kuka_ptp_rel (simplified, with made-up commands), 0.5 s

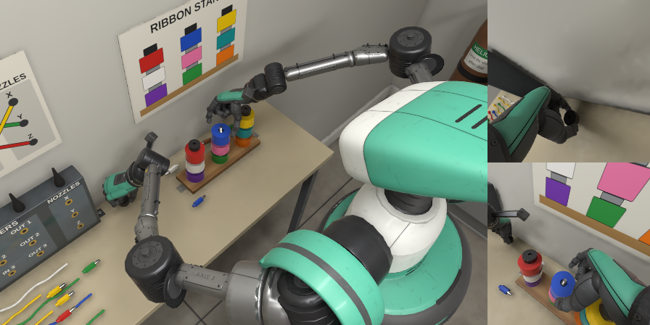R joints 96 48 -112 98 74 -31 56, 545 -99 160, -7 36 -93, 98 19 0, 46, tips 15 5 125, 15 88 126, 6 44 74, -9 40 66, -21 39 60. L joints 66 28 -84 67 33 -76 95, 608 216 37, 0 0 -100, -70 -71 0, 15, tips 15 -27 124, 15 -69 125, 7 -44 65, -10 -41 58, -22 -41 52. Torso joints 363. Base. Camera -38 484 1081, 39 -46 -80, -71 -70 7

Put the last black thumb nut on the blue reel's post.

R: PTP_REL {A1 7.91, A2 12.56, A3 -1.30, A4 6.88, A5 8.07, A6 -5.50, A7 -9.97}
R: GRIP(31.2)
R: SET_thumb({thumb_x 0.0, thumb_y 9.6, thumb_z 0.1})
R: SET_index({index_x 0.0, index_y -9.7, index_z 0.0})
L: PTP_REL {A1 6.03, A2 3.86, A3 1.98, A4 16.57, A5 4.15, A6 -13.00, A7 0.23}
L: GRIP(0.3)
